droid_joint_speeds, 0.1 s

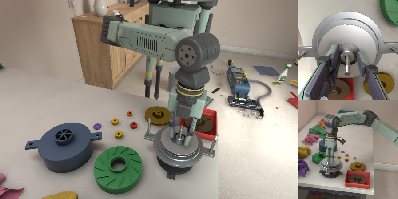R joints 30 111 -84 88 -69 96 -117, 736 162 109, 0 0 -100, -3 -100 0, 32. Torso joints 514. Base. Camera 1104 176 489, -77 -23 -59, -32 95 4

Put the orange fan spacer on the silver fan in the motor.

[0.00, 0.00, 0.00, 0.00, 0.00, 0.00, 0.00, 0.67, 0.000, 0.000, 0.000, 0.00]
